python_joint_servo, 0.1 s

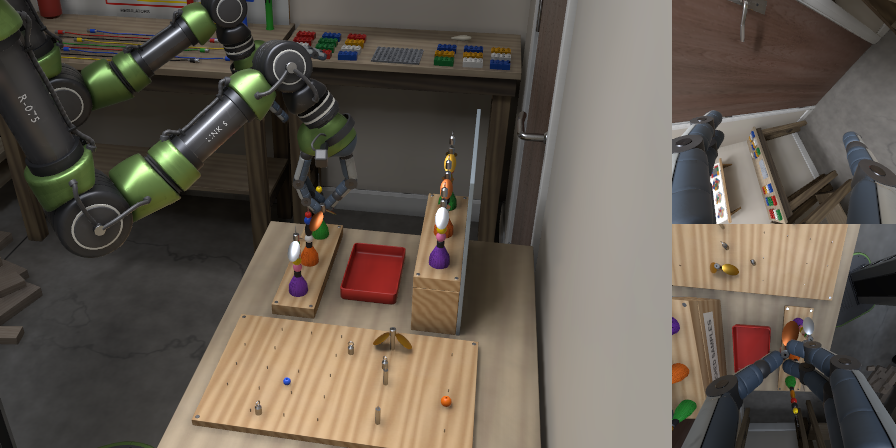R joints -8 7 115 -18 -90 -153, 524 -189 199, -6 2 -100, -91 41 6, 1, tips 0 -10 145, 12 11 147, -12 5 146. L joints 0 9 109 0 -102 0, 642 221 226, 83 0 -56, -56 0 -83, 126, tips 0 75 145, 12 -74 147, -12 -74 147. Torso joints 778. Base. Camera 126 -1176 826, 33 78 -53, 92 -40 -1
right.servo_j([-0.141, 0.120, 2.002, -0.321, -1.565, -2.674])
right.gripper.move(0.001)
right.move_thumb(0.000, -0.010, 0.145)
right.move_index(0.012, 0.011, 0.147)
right.move_middle(-0.012, 0.005, 0.146)
left.servo_j([0.001, 0.153, 1.909, 0.001, -1.785, -0.002])
left.gripper.move(0.126)
left.move_thumb(0.000, 0.075, 0.145)
left.move_index(0.012, -0.074, 0.147)
left.move_middle(-0.012, -0.074, 0.147)
torso.move(0.778)
base.move(0.000, 0.000, 0.000)

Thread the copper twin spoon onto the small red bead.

right.servo_j([-0.231, 0.154, 1.973, -0.268, -1.556, -2.752])
right.gripper.move(0.000)
right.move_thumb(0.000, -0.007, 0.144)
right.move_index(0.012, 0.008, 0.146)
